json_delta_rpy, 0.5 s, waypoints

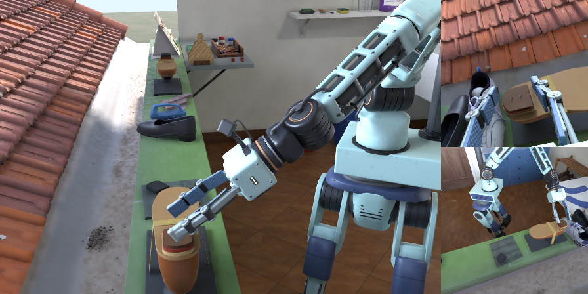R 632 -282 180, 42 -69 -58, -85 -52 0, 67. Base. Camera 1230 73 609, -84 -38 -39, -41 91 -2

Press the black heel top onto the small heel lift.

{"arm": {"position": {"x": -90.4, "y": -96.2, "z": 13.3}, "rotation": {"roll": 0.4, "pitch": 0.4, "yaw": -16.3}, "grip": 0.46}, "base": {"forward": -0.1, "left": -0.1, "turn_left": 0.0}}
